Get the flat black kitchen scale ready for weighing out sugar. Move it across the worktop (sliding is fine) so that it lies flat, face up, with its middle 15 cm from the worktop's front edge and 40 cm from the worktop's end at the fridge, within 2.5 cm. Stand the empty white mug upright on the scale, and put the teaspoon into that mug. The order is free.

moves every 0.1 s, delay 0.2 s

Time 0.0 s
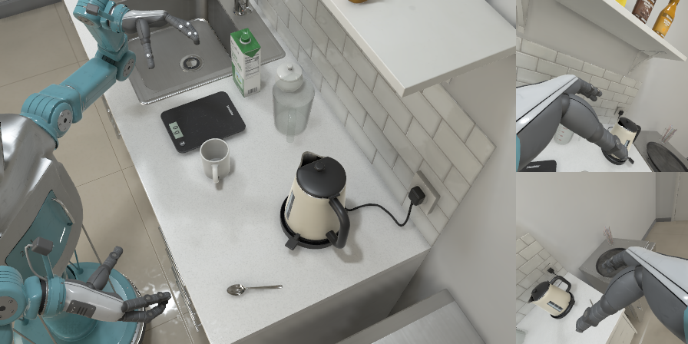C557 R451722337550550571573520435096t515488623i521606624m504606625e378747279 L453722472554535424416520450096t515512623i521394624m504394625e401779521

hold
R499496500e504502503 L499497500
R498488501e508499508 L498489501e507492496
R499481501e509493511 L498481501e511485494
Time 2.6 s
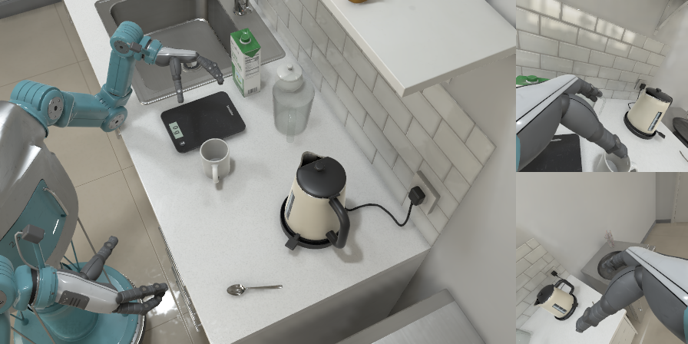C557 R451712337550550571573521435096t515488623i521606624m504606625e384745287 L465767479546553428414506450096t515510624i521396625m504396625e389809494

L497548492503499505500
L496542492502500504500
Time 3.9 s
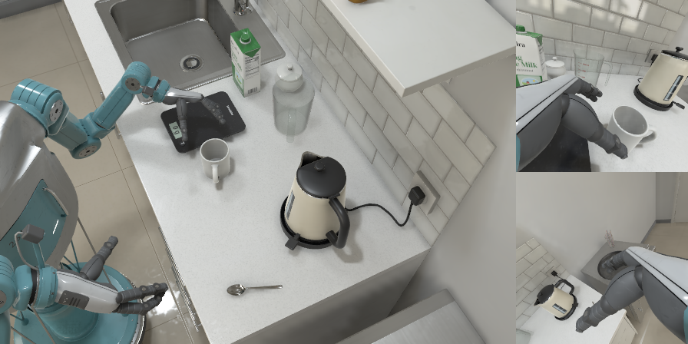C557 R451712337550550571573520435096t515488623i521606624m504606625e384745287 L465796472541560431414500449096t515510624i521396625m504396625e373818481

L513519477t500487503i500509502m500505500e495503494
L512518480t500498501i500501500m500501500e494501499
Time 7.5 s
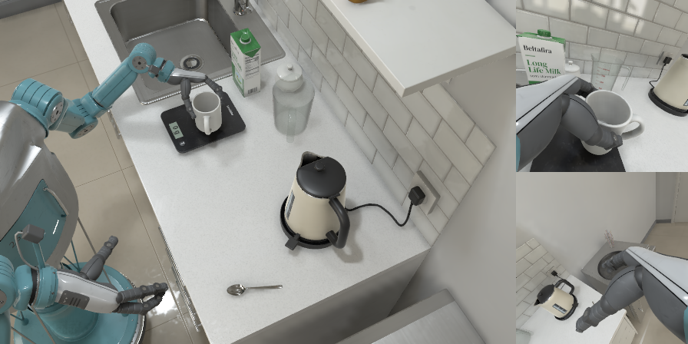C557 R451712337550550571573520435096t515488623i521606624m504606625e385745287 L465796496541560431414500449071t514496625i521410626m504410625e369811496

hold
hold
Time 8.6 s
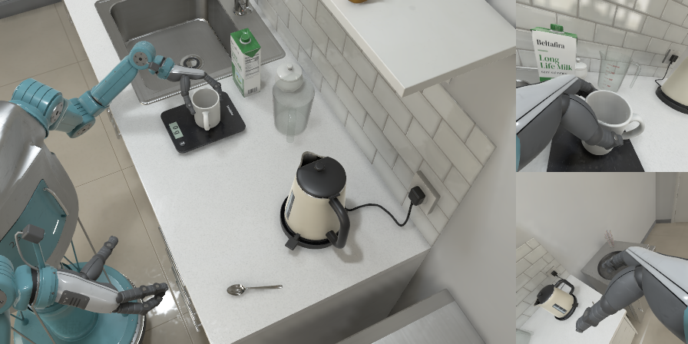C557 R451712337550550571573520435096t515488623i521606624m504606625e385745287 L465802500541560431414500449071t515496625i520410626m503410625e368811494

Lt500501500i500499500m500499500
Lt500501500i500499500m500499500
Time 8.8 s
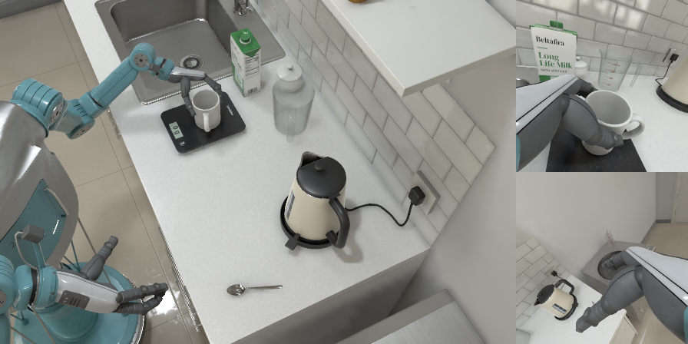C557 R451712337550550571573520435096t515488623i521606624m504606625e385745287 L465802499541560431414500449071t515496625i521410626m504410625e367812494

Lt500501500i500498500m500498500
Lt500501500i500498500m500498500
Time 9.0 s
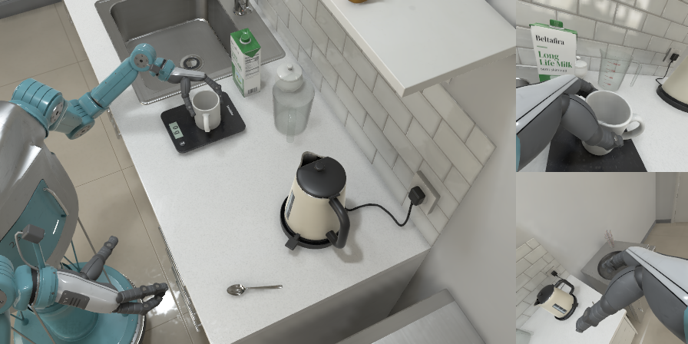C557 R451712337550550571573520435096t515488623i521606624m504606625e385745287 L465803500541560431414500449074t515498625i520409625m503409625e367812494

Lt500505500i500494500m500494500
Lt500508500i500493500m500492500
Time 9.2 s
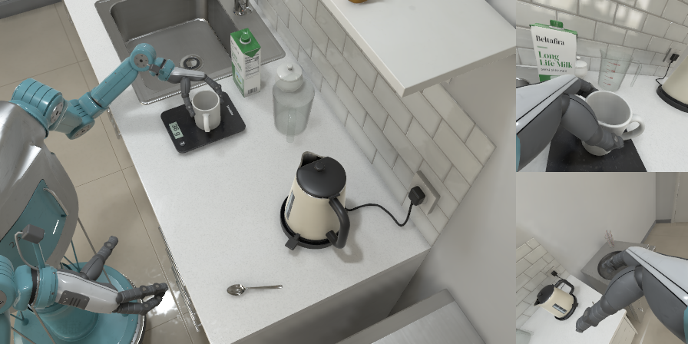C557 R451712337550550571573520435096t515488623i521606624m504606625e385745287 L465802500541560431414500449076t515499625i521408625m503408625e367812494

Li500494500
hold
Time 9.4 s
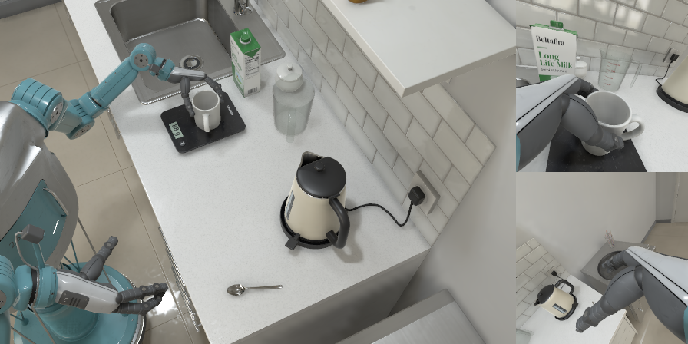C557 R451712337550550571573520435096t515488623i521606624m504606625e385745287 L465802500541560431414500449083t515502625i521404626m503404625e367812494

Lm501499500
hold
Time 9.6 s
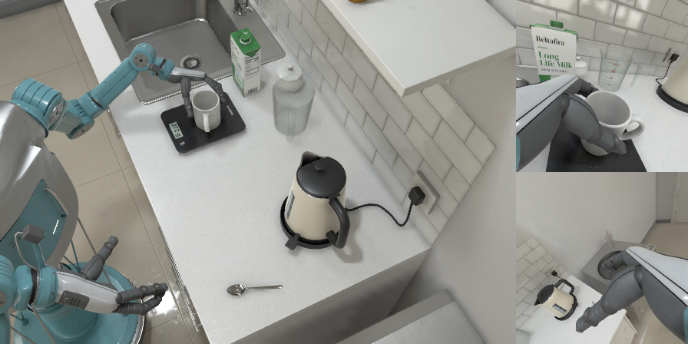C557 R451712337550550571573520435096t515488623i521606624m504606625e385745287 L465802500541560431414500449092t515507625i521400625m503400625e367812494

hold
L498496502t500505499i501495499m500494500
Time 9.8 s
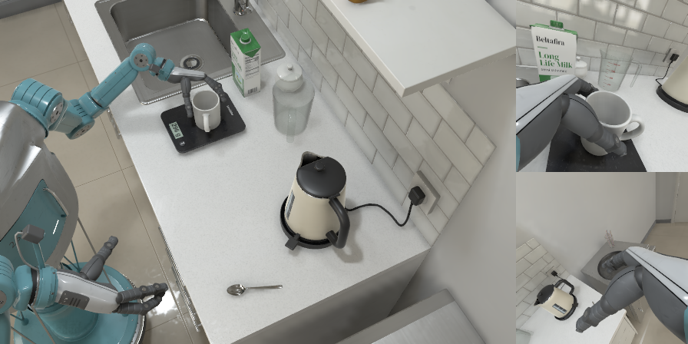C557 R451712337550550571573521435096t515488623i521606624m504606625e385745287 L465802500541560431414500449092t515507625i521400625m504399625e367812494

L496492506
L494485511
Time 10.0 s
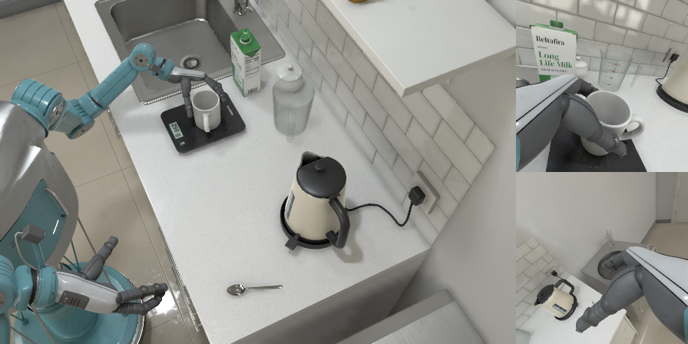C557 R451712337550550571573521435096t515488623i521606624m504606625e385745287 L465802500541560431414500449092t515507625i521400625m504399625e367812494

L491479516
L489479521t500501500
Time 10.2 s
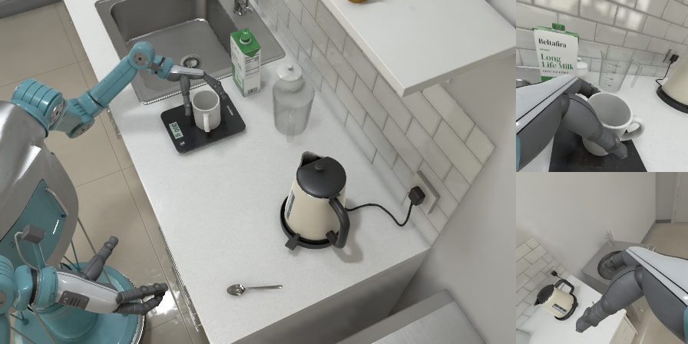C557 R451712337550550571573520435096t515488623i521606624m504606625e385745287 L463800501541560431414500449096t515511623i521395624m504394626e367810496

L488485525501501500500t500496501i500502501m500503500
L490499528502503500500t500494502i500501501m500501500
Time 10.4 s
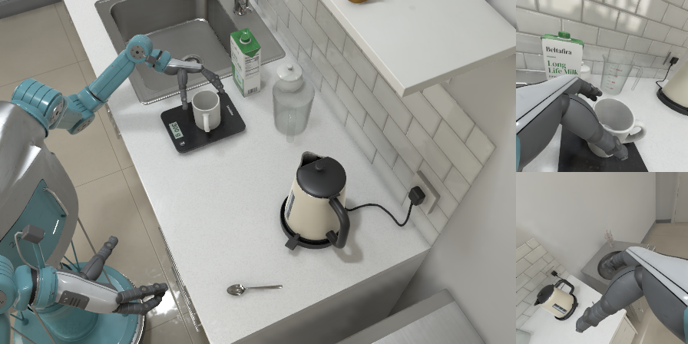C557 R451712337550550571573520435096t515488623i521606624m504606625e385745287 L461795505541560431414500449096t515512623i522394624m504394625e367808500

L492513529502504500500t500487503i499506502m500503500
L494527529503505499500t500499501i500503501m500503500
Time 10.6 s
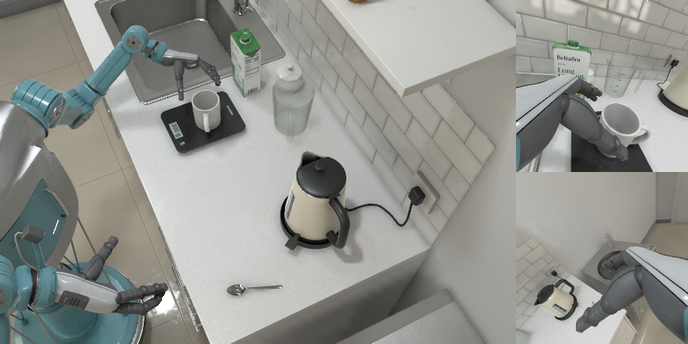C557 R451712337550550571573520435096t515488623i521606624m504606625e385745287 L459793509540560431414501450096t515511623i522395624m504394625e367807501

L495536528503506499500t500494501i500505501
L497536525503505499500t500505499i500499500
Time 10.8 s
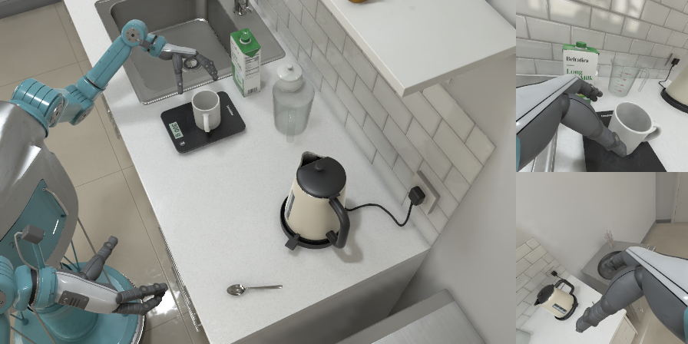C557 R451712337550550571573521435096t515488623i521606624m504606625e385745287 L457797517538562431412502453091t515504625i521399626m504396625e367805503

L498531520503504499500t500498501i500501500m500502500
L498522514503503499500t500505499i500498499m500501500
